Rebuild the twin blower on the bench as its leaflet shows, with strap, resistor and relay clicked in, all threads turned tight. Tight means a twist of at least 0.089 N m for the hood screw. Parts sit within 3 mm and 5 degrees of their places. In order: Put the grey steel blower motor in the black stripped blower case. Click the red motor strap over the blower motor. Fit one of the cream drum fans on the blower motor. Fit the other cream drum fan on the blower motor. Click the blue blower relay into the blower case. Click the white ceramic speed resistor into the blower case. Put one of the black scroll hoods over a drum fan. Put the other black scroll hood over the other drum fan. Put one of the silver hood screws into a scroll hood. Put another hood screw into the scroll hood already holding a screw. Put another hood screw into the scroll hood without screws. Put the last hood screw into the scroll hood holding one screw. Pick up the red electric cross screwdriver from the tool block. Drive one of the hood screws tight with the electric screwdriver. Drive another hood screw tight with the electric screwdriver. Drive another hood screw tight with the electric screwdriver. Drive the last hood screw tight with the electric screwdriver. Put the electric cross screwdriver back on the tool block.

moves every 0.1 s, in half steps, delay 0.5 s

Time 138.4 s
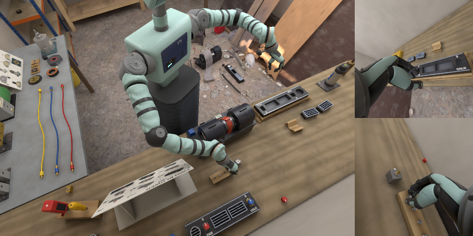C557 R554739318500600500583500444009t513528604i520549605m505549605e470658330 L626687443500600500414500551016t512475605i518447605m503447605e584654525

hold
R496500500
hold
hold
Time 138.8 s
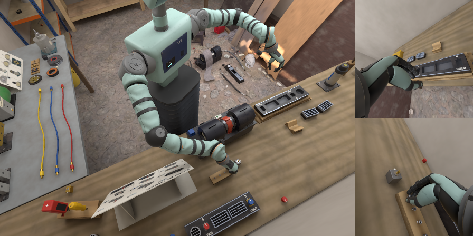C557 R554739317500600500583500444003t513530605i521546606m506544606e470658330 L626687443500600500414500551016t512475605i518447605m503447605e584654525

R496496500
R496488500
R498478500e502482492
R498470500
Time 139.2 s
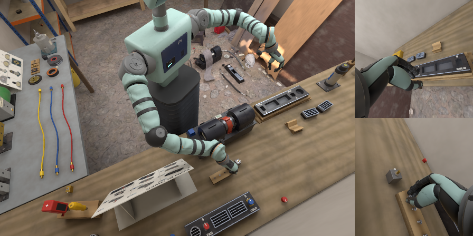C557 R554739318500600500583500444004t513529604i520546605m506545605e470658330 L626687443500600500414500551016t512475605i518447605m503447605e584654525

R498468502
R498476500
hold
hold
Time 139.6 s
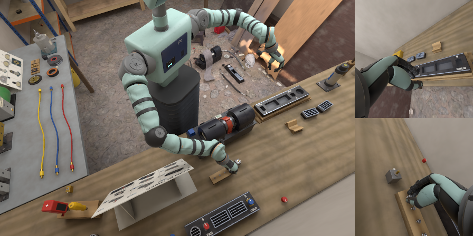C557 R554738318500600500583500444004t513529604i520546605m506545605e470657330 L626687443500600500414500551016t512475605i518447605m503447605e584654525

hold
R492468510500490500500
R486434520500482500500
R480410526500476500500
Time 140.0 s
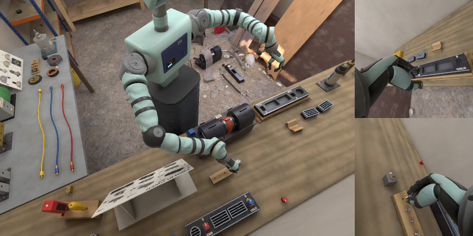C557 R554733317500600500583500444004t513530604i520546605m506545605e469653328 L626687443500600500414500551016t512475605i518447605m503447605e584654525

R476398530500470500500
R474394532500468500500e468418482
R474394534500468502500
R472394538500468502500
R468400544500468500500
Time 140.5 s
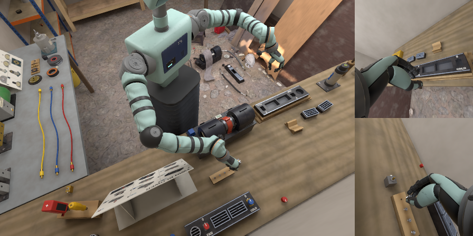C557 R553726319500600500586500449004t513530604i520546605m506545605e466648326 L627687443500600500414500551016t512475605i518447605m503447605e584654525

R458420558500466500500
R447442574500464502500
R439466584502464502500
R435486590502466502500
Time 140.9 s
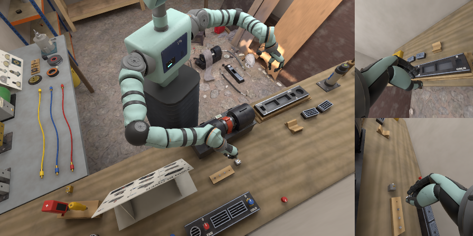C557 R547702327500600498596500473004t513530604i520546605m506545605e456628321 L626686443500600500414500551016t512475605i518447605m503447605e584654525

R435496592500468502500
R435498594500470502500
R435500594500468500500
R437508590500466500500e492502500
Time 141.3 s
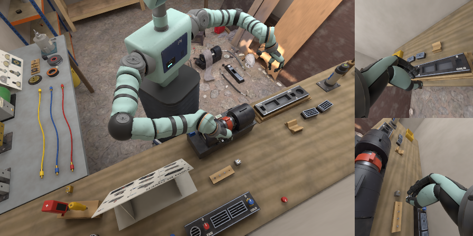C557 R540687339501600497600499495004t513530604i520546605m506545605e449620321 L626687443500600500414500551016t512475605i518447605m503447605e584654525

R449538570500466502500
R464568548500466502500
R480584524502468502500
R494586504502476500500 L498498500
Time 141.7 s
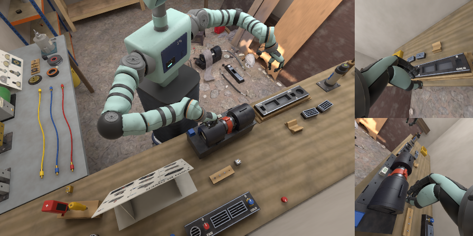C557 R526686359501600497598500518004t513530604i520546605m506545605e442619321 L626687443500600500414500551016t512475605i518447605m503447605e584654525

R502570492500486500500
R504548488
R502530492
R500522494
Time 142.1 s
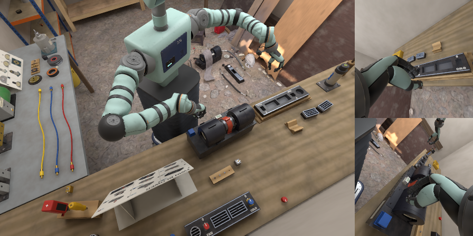C557 R515697375501600496589500545004t513530604i520546605m506545605e443627321 L626687443500600500414500551016t512475605i518447605m503447605e584654525

R500518496
R500514498
R500506498
hold
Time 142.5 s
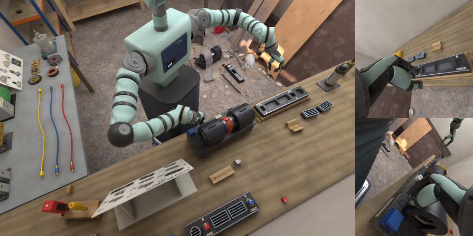C557 R516711373501600497585501553004t513530604i520546605m506545605e445635321 L626687443500600500414500551016t512475605i518447605m503447605e583654525

R498498500
hold
hold
R498502502
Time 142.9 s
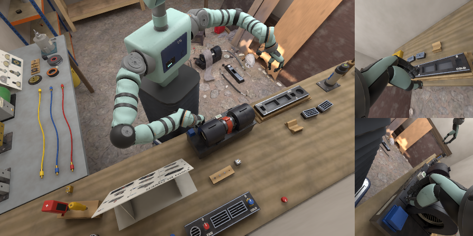C557 R517715372501600497585501553004t513530604i520546605m506545605e445637321 L626687443500600500414500551016t512475605i518447605m503447605e583654525

R500508504
hold
hold
hold
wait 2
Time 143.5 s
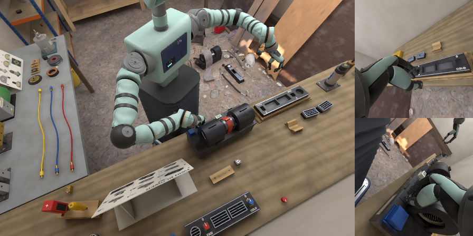C557 R517716372501600497585501553004t513530604i520546605m506545605e445637321 L626687443500600500414500551016t512475605i518447605m503447605e583654525

R498500502
R500502502
R500502500
R498504500
R498506502
R498504502t499502500
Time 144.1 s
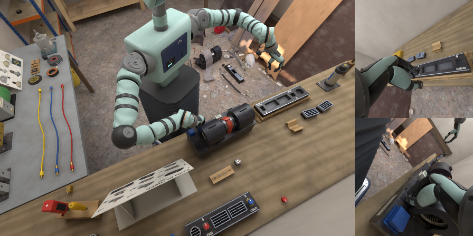C557 R517717372501600497585501553004t513530604i520546605m506545605e446639321 L626687443500600500414500551016t512475605i518447605m503447605e583654525

R498502500
Rt500502500
hold
R498496500
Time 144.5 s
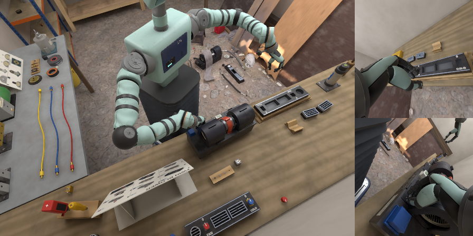C557 R517718373501600497585501553004t513530604i520546605m506545605e446640321 L626687443500600500414500551016t512475605i518447605m503447605e583654525

R498490500
R498484502
R498482502
R498482500m500499500
R498488500
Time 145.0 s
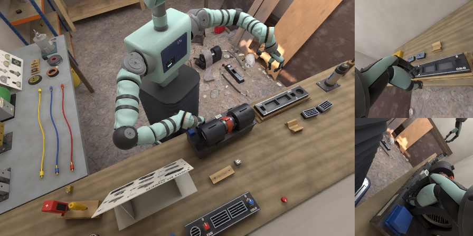C557 R517719372501600497585501553004t513529604i520546605m506545605e446640321 L626687443500600500414500551016t512475605i518447605m503447605e583654525

Rt500501500
Rt500504500i500496500m500498500
hold
Rt500504500i500497500
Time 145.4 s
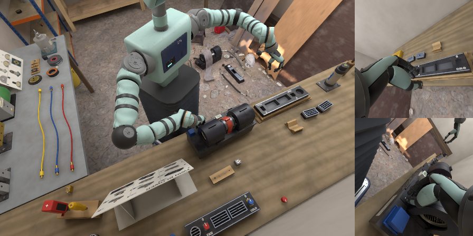C557 R517716372501600497585501553002t513531604i520546605m506545605e446638321 L626687443500600500414500551016t512475605i518447605m503447605e583654525

Rt500501500i499500500
Rt500502499i500499500
Rm500499500
hold
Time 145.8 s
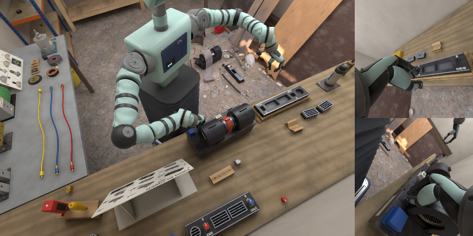C557 R517715372501600497585501553000t513533604i520544605m506543605e446637321 L626687443500600500414500551016t512475605i518447605m503447605e583654525

hold
R496478504500502500500t500499500i500501500m500501500
R494450510500506500500t500496500i501506500m500506500
R494422508500512500500t500492500i501511501m500510500
R496406504500518500500t500492500i500510500m500510500
R504402492500524500500i499507500
R512404476502528500500
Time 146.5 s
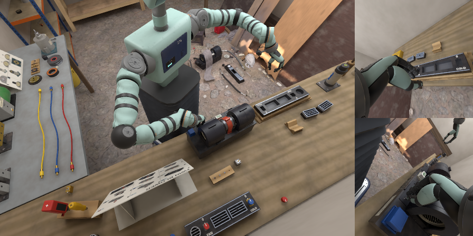C557 R517715372501600497585501553000t513534604i520542605m506542605e446637321 L626687443500600500414500551016t512475605i518447605m503447605e583654525

R524426452502530500500
R535456430502528500500
R543478416500526500500
R547490410500526500500
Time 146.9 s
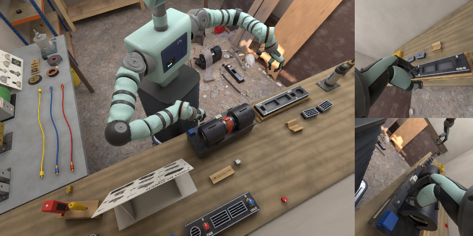C557 R517700374501600497589501545011t513528604i521551606m506551605e443629321 L626687443500600500414500551016t512475605i518447605m503447605e583654525

R547496410500524498500
R545498410500524498500
R545498410498524500500e528498500
R545498410498524500500
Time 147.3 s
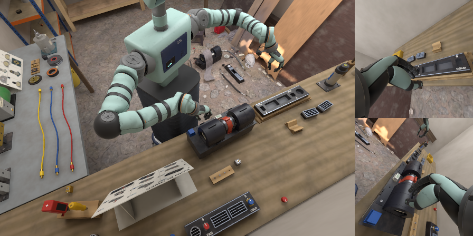C557 R523684361500600498597500523017t513525604i520554606m506554605e439618322 L626687443500600500414500551016t512475605i518447605m503447605e583654525

R545502412498526498500
R545510412498526498500
R539534424500528498500
R530564442500530498500
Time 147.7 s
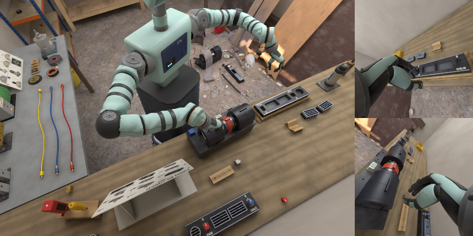C557 R532684344500600499600500507017t513525604i520554606m506554605e442618322 L626687443500600500414500551016t512475605i518447605m503447605e583654525

R516584466498530500500
R504598486498528500500
R498604498498524498500
R496604502498524498500
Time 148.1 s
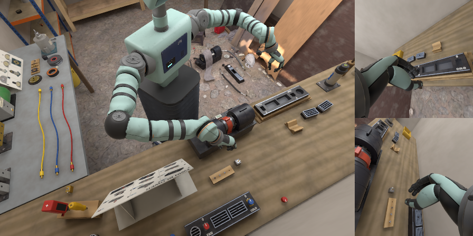C557 R544686322499600499599500485017t513525604i520554606m506554605e451621321 L626687443500600500414500551016t512475605i518447605m503447605e584654525

R496602504498524500500
R496600504498522500500
R496586504500518498500e520564520
R496564504500514498500e516546518
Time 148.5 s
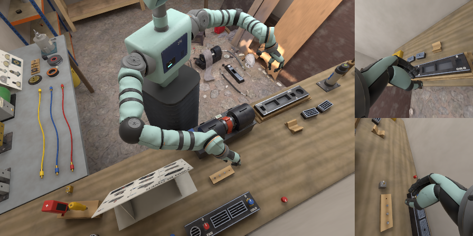C557 R547705315499600500593501464017t513525604i520554606m506554605e458633322 L626687443500600500414500551016t512475605i518447605m503447605e584654525

R496536504498508500500
R496516504498504500500
hold
R498498500
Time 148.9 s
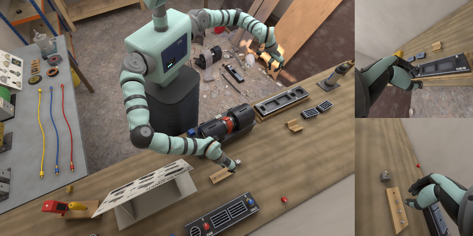C557 R547727315499600500586501448017t513525604i520554606m506554605e462648325 L626687443500600500414500551016t512475605i518447605m503447605e583654525

hold
hold
R500510498
R502524496500498498500
